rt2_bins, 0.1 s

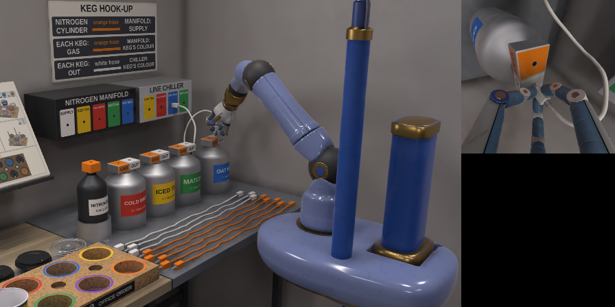R 688 -325 237, 60 -30 -75, 68 -31 66, 10, tips 0 -11 143, 14 6 145, -12 6 145. Base. Camera -568 1346 702, 56 -79 -26, -81 -58 2

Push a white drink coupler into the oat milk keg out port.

0 128 128 126 129 130 128 221 128 129 127 127 127 127 129 128 127 128 128 128
